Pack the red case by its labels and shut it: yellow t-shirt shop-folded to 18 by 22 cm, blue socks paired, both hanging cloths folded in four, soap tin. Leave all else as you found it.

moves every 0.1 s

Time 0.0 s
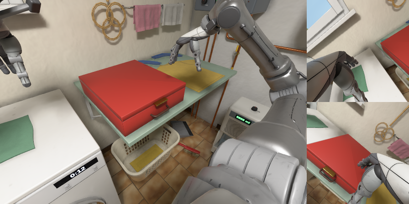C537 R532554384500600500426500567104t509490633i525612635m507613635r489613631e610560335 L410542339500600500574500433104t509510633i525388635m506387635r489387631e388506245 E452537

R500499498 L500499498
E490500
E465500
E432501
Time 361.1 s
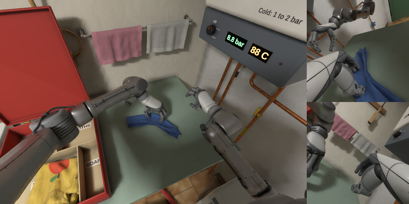C546 R549629378474570566473429565036t514525634i525577636m507577635r489577632e601636251 L503654367502600499403502525051t513483634i525416635m506415635r489415631e425592309 E488546

L499504499
L499504499
hold
hold
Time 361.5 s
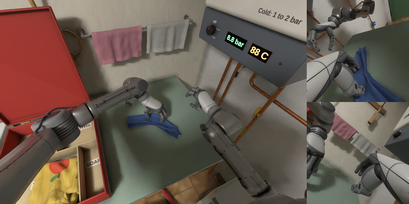C546 R549629378474570566473429565036t514525634i525577636m507577635r489577632e601636251 L503655368502600500403502525051t513483634i525416635m507415635r489415631e425592310 E488546

Lr500503500
Lt501489499i499506499m500503499r500506500
Lt502479496i499512498m500506499
L499502498t502471493i499516497m500509498
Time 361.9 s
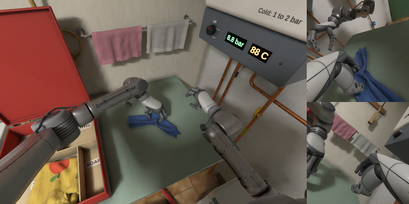C546 R549630378474570566473429565036t514525634i525577636m507577635r489577632e601636251 L503655368502600500403502525033t515470632i524423634m507420634r489420632e425592309 E488546

Lt502475494i499515498m500509499r500504500
Lt500488498i500509499m500507500r500506500
Lt498500501i500504500r500508500
Lt498506503i500501501m500503501r500508500
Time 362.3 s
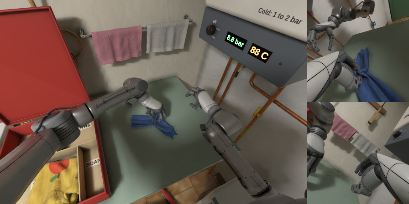C546 R549629378474570566473429565036t514525634i525577636m507577635r489577632e601636251 L503656367502600499403502525009t518456629i524433633m506428634r489427632e425592309 E488546

Lt498506503i500500501
Lt498507503i500498501m500500501r500502500
Lt498510503i501495501m500498501r500497500
Lt498512502i501493501m500497501r500494500
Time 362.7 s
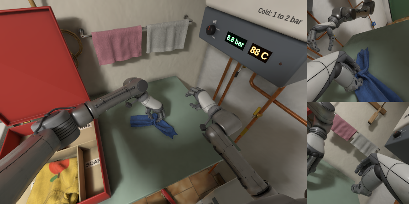C546 R549629378474570566473429565036t514525634i525577636m507577635r489577632e601636251 L503655367502600499403502525018t516464633i524432634m506428634r489429632e425592309 E488546

Lt498511502i501493501m500497501
Lt498510501i501494501m500497501
L499502499t499504501i500498501m500500501r500502500
Lt500498500r500505500
Lt501488498i499505499m500503499r500505500
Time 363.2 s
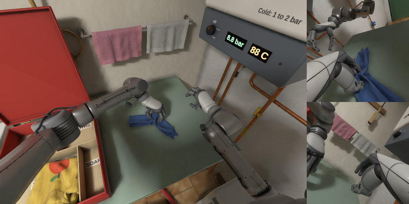C546 R549629378474570566473429565036t514525634i525577636m507577635r489577632e601636251 L503655368502600500403502525027t515470634i525427635m506427635r489427632e425592310 E488546

Lt502479494i499510497m500505498
Lt502475492i499513496m500507498r500502500
Lt501481493i499511497m500506499r500502500
Lt500487495i499509498m500505499r500503500
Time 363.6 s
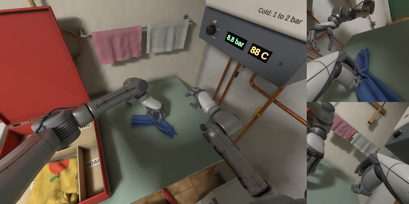C546 R549629378473570566473429565036t514525634i525577636m507577635r489577632e601636251 L503656367502600499403502525004t518453630i524434633m506432633r489432632e425592309 E488546

Lt500487495
Lt500486494i499510497m500505499r500503500
Lt501485494i499511497m500505499r500503500
Lt501485494m500506499
Lt501484493i499512496r500502500
Lt501484493i499513496m499507498r500502500
Lt501483493
Lt501483493
Lt501482492m500507498r500502500
Lt501482492i498514495
Lt501482492
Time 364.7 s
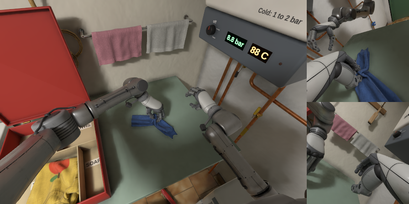C546 R549629378474570566473429565036t514525634i525577636m507577635r489577632e601636251 L503655367503600499403503525002t518453631i525435635m506435634r489439632e425592309 E488546

Lt501482492
Lt501481491m500507497
Lt501481491
Lt501481491r500501500
Lt501481492
L498500499t501481492
L498495499t501481492
L499490499t501481491m500508497
L499486498t501481491i498515494
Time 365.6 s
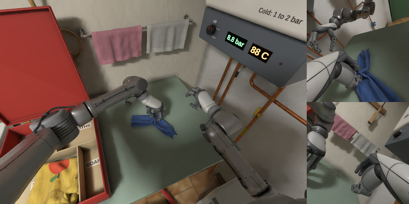C546 R549629378473570566473429565036t514525634i525577636m507577635r489577632e601636251 L503653367502600499403502525002t518453632i525435635m507435635r489439632e425592309 E488546

L499484498t501481491e497491504
L499483498t501481491e497490504
L499484499t501481491r500501500e498491504
L499485499t501481491
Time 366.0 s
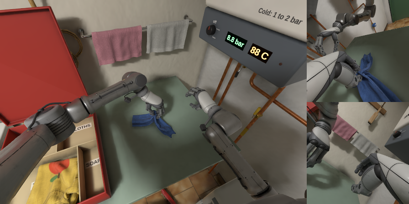C546 R549630378474570566473429565036t514525634i525577636m507577635r489577632e601636251 L503646367502600500403502525002t518453632i525435635m507435635r489440632e422588311 E488546

L499485499t501481491
L500484499t501481491
L500485499t501481491
L499491499t501481491
